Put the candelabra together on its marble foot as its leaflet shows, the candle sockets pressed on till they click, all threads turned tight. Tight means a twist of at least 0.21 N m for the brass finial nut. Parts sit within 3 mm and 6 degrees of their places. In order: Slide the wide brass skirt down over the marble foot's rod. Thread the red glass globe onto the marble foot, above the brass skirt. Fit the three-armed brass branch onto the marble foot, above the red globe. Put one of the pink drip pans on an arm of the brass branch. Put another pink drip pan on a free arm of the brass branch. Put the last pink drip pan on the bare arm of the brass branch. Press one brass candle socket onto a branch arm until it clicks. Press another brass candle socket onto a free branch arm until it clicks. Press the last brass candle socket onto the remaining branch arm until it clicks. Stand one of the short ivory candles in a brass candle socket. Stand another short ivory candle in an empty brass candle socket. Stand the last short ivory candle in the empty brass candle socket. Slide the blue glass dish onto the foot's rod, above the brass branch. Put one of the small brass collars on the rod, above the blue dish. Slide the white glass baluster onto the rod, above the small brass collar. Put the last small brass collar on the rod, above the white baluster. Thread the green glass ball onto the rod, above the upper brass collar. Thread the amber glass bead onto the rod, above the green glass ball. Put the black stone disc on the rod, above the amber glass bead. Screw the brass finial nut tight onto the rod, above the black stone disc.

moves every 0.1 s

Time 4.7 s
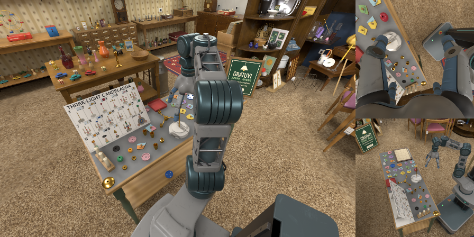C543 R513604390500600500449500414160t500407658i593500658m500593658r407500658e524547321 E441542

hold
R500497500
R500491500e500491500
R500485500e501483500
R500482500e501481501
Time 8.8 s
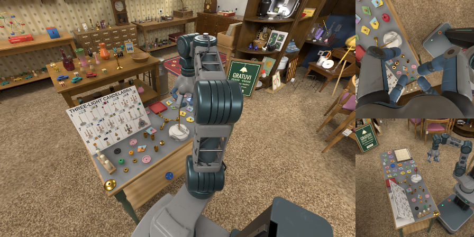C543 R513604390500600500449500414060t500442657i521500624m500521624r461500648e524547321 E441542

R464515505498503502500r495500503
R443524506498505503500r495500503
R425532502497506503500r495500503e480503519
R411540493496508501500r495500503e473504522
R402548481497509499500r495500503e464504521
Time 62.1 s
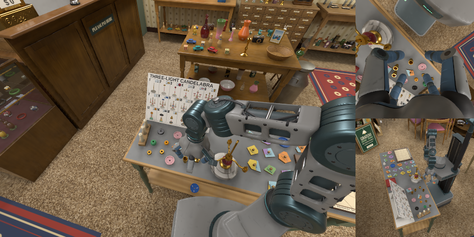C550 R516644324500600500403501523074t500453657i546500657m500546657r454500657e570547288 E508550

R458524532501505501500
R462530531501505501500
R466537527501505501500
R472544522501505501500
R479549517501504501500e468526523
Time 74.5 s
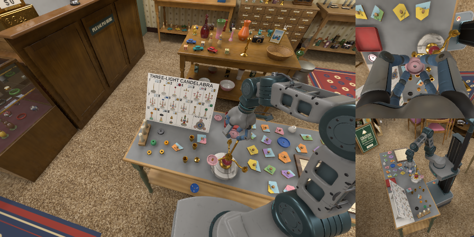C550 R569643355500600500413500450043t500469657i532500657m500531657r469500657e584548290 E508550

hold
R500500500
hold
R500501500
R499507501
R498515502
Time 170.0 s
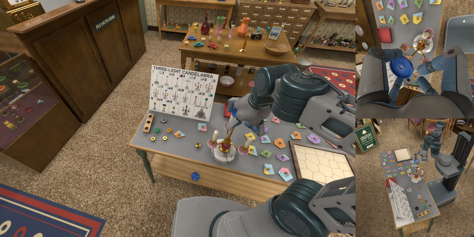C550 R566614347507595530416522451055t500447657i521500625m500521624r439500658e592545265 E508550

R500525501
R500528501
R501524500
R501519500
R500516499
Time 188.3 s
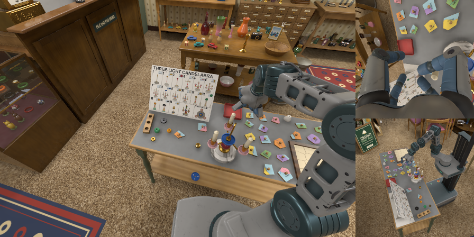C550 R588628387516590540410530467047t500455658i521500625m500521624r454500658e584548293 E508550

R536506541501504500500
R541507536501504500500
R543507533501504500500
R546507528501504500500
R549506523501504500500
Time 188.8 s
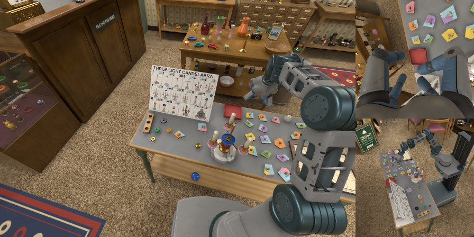C550 R609631405518591538408529474047t500455658i521500625m500521624r454500658e589556311 E508550

R552507517500504500500
R552507513500503500500
R553507507501503500500
R554506503501504500500
R554506500500504499500
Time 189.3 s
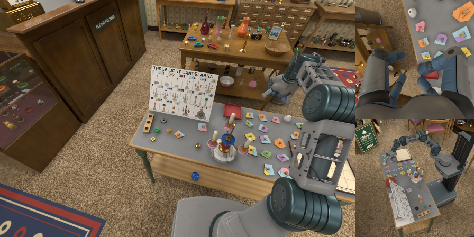C550 R637634411520591536406528480047t500455658i521500625m500521624r454500658e601565321 E508550

R554508499500504499500e525521509
R552512499501504500500
R552517497501504500500
R547524498500504500500
R542531500500504499500
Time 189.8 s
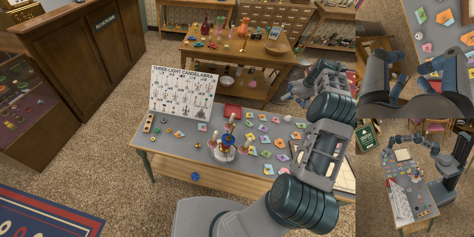C550 R665642411522591534405528486047t500455658i521500625m500521624r454500658e614577326 E508550

R535539500500504499500
R528545499500504499500
R519550500500504500500
R512552501501504499500
R505549502501504499500
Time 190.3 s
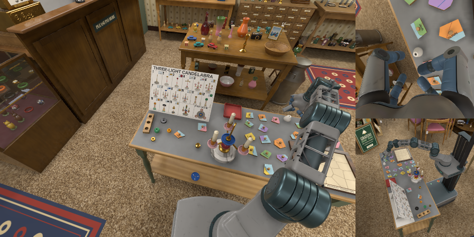C550 R678664410524592532404528492047t500455658i521500625m500521624r454500658e621594332 E508550

R501542501
R500531501500502499500e501521504
R500521500e500514502
R499510500500501500500
hold
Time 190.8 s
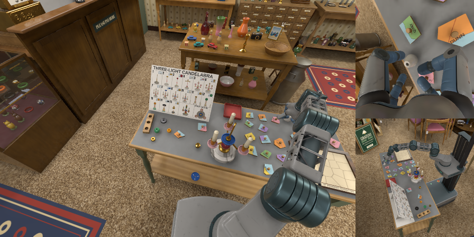C550 R679681410526591531404529496047t500455658i521500625m500521624r454500658e621602334 E508550

R499500501
hold
R500501500
R500507500
R500513500
R500518500
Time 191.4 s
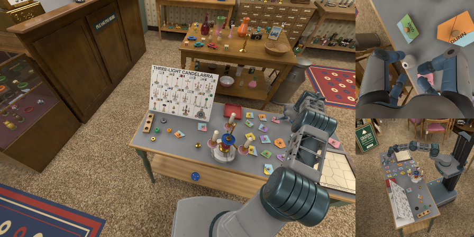C550 R679684411526592531404528496047t500455658i521500625m500521624r454500658e621604335 E508550

R500520499
R500517500
R500513500
hold
R500502500
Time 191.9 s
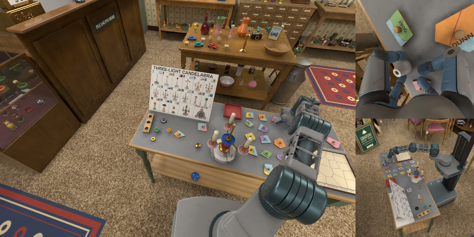C550 R679692410526592531404528496047t500455658i521500625m500521624r454500658e621609335 E508550

hold
R500500500
Rt500508500r506500500
hold
Rr506500500
Rt500506499r506500499
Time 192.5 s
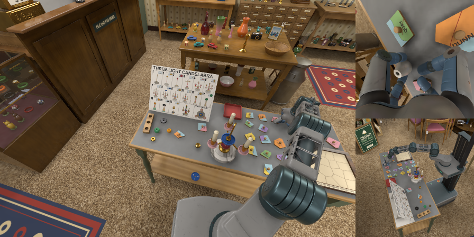C550 R679692410526591531404529496040t500461658i521500625m500521624r458500658e621609335 E508550

Rt500507499r507500499
Rt500508498r508500498
Rt500508498r509500498
Rt500507498
Rt500506498
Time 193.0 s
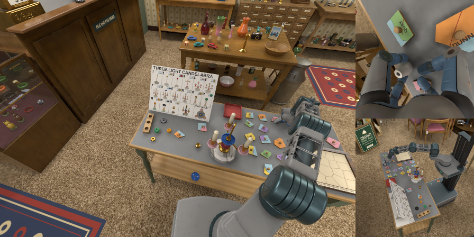C550 R679692411526591531404529496037t500464657i521500625m500521624r459500658e621609335 E508550

Rt500505498
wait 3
R500499500
R500494500
R500488500
R500481500
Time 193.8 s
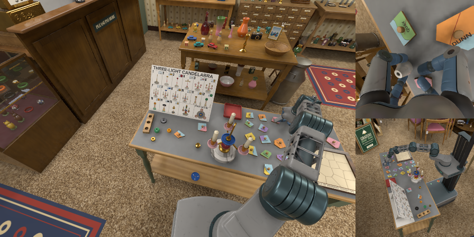C550 R679689410526591531404529496038t500464657i521500625m500521624r459500658e621607335 E508550

R500477500
R500479500
R500484499
R500491500
hold
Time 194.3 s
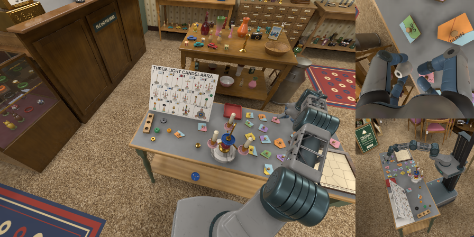C550 R679680410526591531404529496038t500464657i521500625m500521624r459500658e621601334 E508550

hold
R493496496
R485490492e496477488
R477485488501499500500
R472482484500498500500
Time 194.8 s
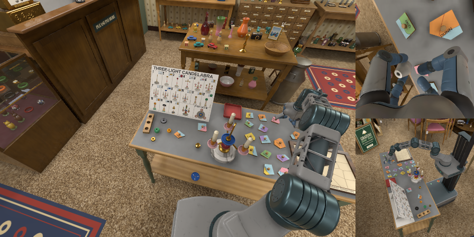C550 R672676407526591532404529495038t500464657i521500625m500521624r459500658e619593330 E508550

R464478481500498500500
R458474479500498500500
R455473477499498500500
R455473477499497501500
R455474477499497501500
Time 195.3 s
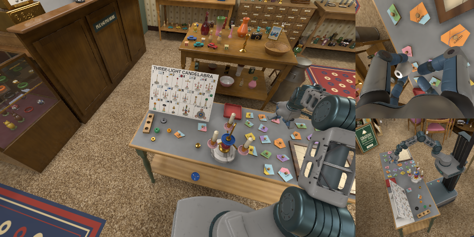C550 R650663395525591533405530491038t500464657i521500625m500521624r459500658e609571317 E508550

R456473477499498501500
R456473478499498501500
R456473478499498501500
R456473477499497500500
R455473477499497500500
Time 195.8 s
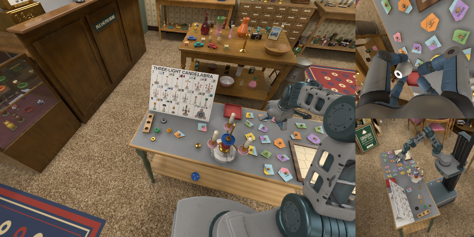C550 R626649383524591534405530487038t500464657i521500625m500521624r459500658e597556301 E508550

R455473478499498501500
R456473478499498501500
R456473478499498501500
R455473478499498500500
R455474478499497500500
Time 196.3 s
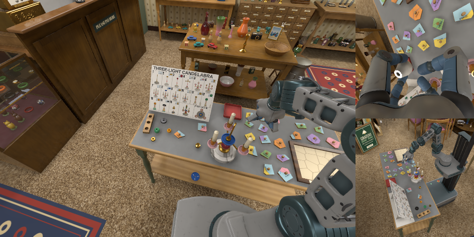C550 R603634370522591535406530483038t500464657i521500625m500521624r459500658e588547283 E508550

R455474478
R455473478499498501500
R454473478499497501500
R454475478
R455476478499498500500
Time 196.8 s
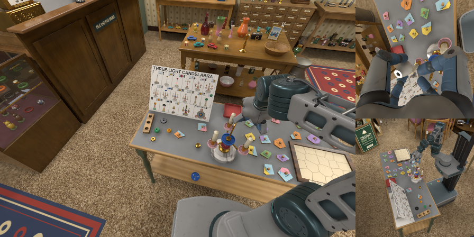C550 R582622359520591536407529480038t500464657i521500625m500521624r459500658e588545271 E508550

R457481480499498500500e501500498
R462487482499498500500
R472496486
R482503493499499500500
R492504498
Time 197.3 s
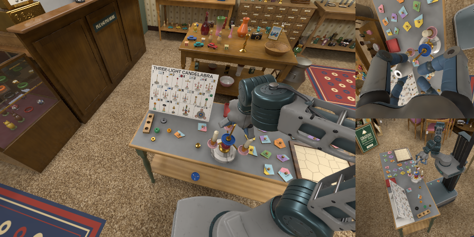C550 R565618350520591537407530477037t500464657i521500625m500521624r459500658e589545270 E508550

hold
hold
hold
R499508501
R498516502499500501500
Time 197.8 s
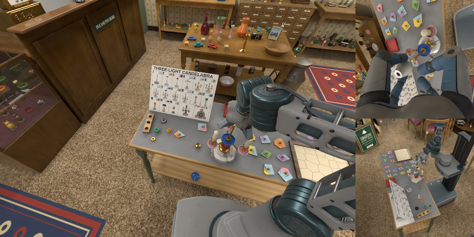C550 R564620351519591536407529476037t500464657i521500625m500521624r459500658e588545271 E508550

R499519502
R500518500
R500516499
R500515500
R500519500
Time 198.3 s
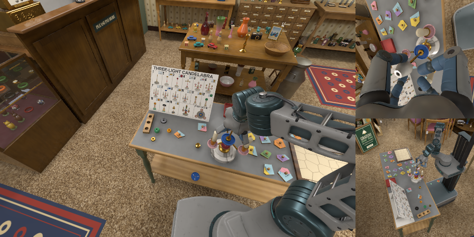C550 R564628351519592535407528476038t500464657i521500625m500521624r459500658e587545273 E508550

R500524500
R500528500
R500529500
R500530500
R499530500
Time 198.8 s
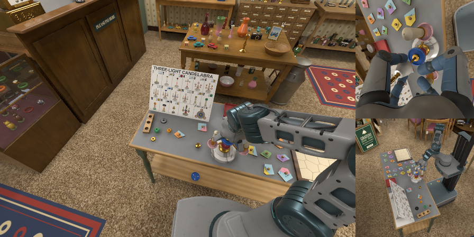C550 R564645351519592535407528476038t500464657i521500625m500521624r459500658e583545277 E508550

R499529500
R500527500
R500522500
R500515500
R500507500
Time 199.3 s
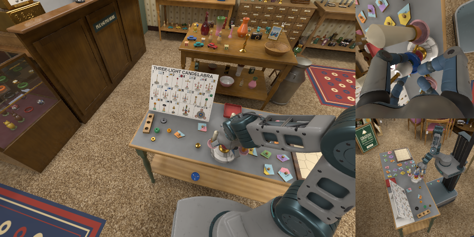C550 R564656351519592535407528477038t500464657i521500625m500521624r459500658e578547284 E508550

hold
hold
Rt500491500r494500500
hold
Rt500491500
Rr496500500
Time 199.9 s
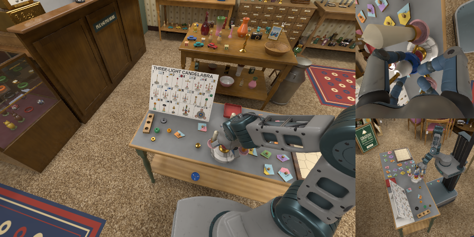C550 R564656351519592535407528476046t500455657i521500625m500521624r454500658e577547284 E508550

Rt500499500r499500500
Rt500501500r501500499
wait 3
R498492498
R497481495
R494468491499500500500e513497478
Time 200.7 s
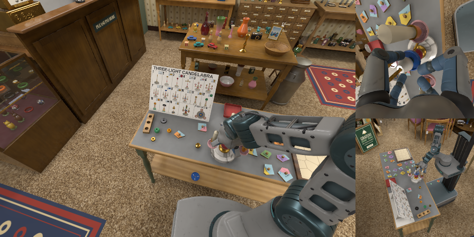C550 R563651349519592535407528476047t500455657i521500625m500521624r455500657e579546281 E508550

R490459489497500501500e515497476
R482454487496500502500
R475455487495500502500
R464465488495500502500
R454477489495500502500
